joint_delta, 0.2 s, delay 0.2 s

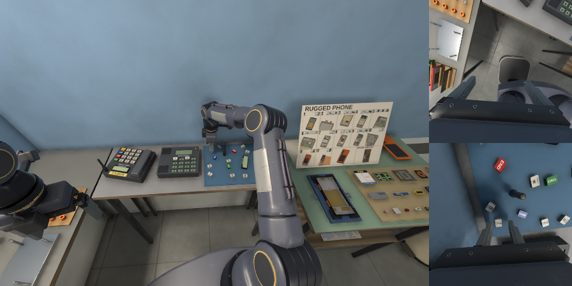R joints 7 59 10 58 -32 66 123, 628 -233 39, 0 0 -100, -94 35 0, 35. L joints -31 -10 -13 112 -21 85 21, 300 232 289, 0 0 -100, 0 -100 0, 110. Torso joints 538. Base. Camera 48 -28 702, 65 -25 -72, -35 -93 0

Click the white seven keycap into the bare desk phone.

R503513496501499485501500 B500500500
